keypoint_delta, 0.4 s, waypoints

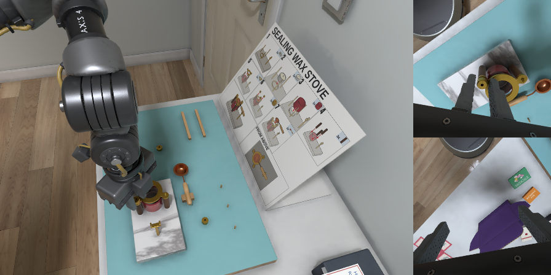R -49 301 -144, 0 100 0, 28 0 96, 110. L -128 551 270, 0 100 0, 50 0 87, 22. Base. Camera 663, 3 78 63, 100 -4 0

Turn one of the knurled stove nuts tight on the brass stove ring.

R500500500 L499500500486501491515501509 B500500500
